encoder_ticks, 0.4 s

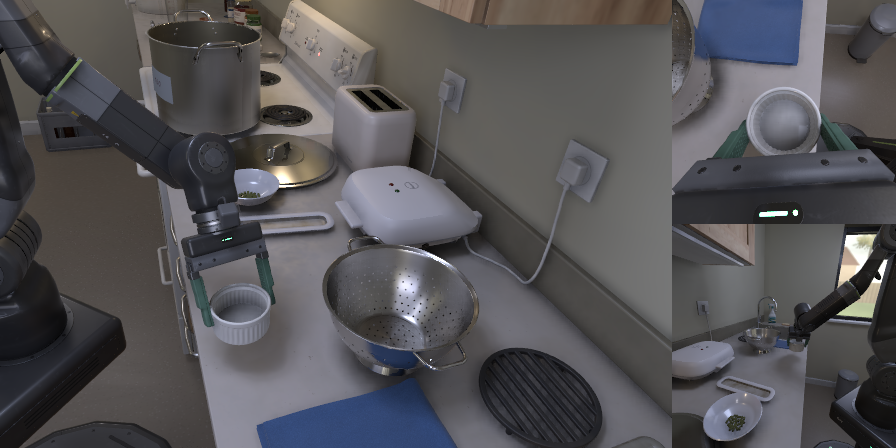R joints 55 18 116 -45 44 -79, 151 -405 94, -29 -44 -85, -83 56 0, 88. Torso joints 443. Camera -299 -721 618, 78 30 -56, 40 -91 8
2678,2248,3365,1534,2543,1154,88,443

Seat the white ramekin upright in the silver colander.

2681,2227,3201,1640,2650,935,74,443
